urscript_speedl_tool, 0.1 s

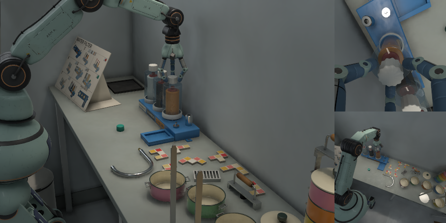R 27 555 1679, 2 100 0, -86 2 51, 47, tips 0 -32 146, 27 15 147, -27 16 146. Base. Camera 777, 0 39 92, 100 -1 0

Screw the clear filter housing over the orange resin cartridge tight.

speedl(in_tool([0.000, 0.000, 0.000, -0.01, 0.00, -1.98]), a=5)
rq_move(187)
set_thumb([0.000, 0.020, 0.000])
set_index([-0.025, -0.016, 0.000])
set_middle([0.020, -0.011, 0.000])
set_base([0.000, 0.000, 0.00])
